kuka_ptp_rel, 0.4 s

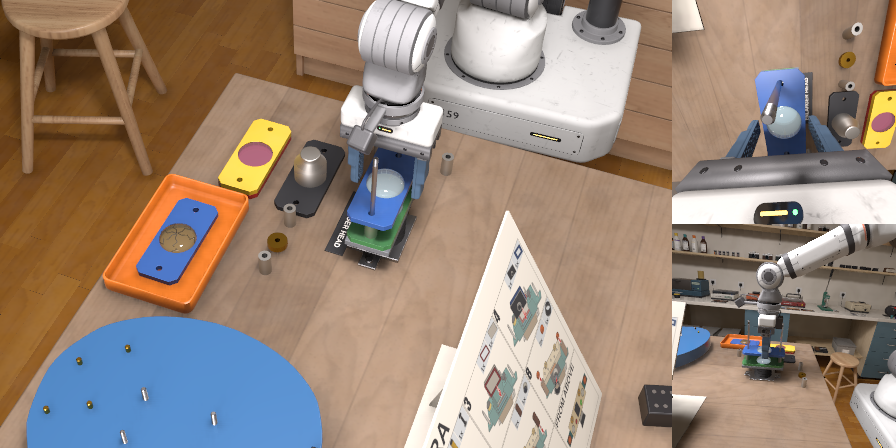R joints 7 16 105 0 60 -5, 503 -53 99, 0 1 -100, -3 -100 -1, 68. Torso joints 400. Camera 1325 142 1011, -61 -19 -76, -32 95 2

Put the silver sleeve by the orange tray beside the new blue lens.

PTP_REL {A1 -0.04, A2 -2.88, A3 -6.10, A4 -0.02, A5 8.98, A6 0.09}
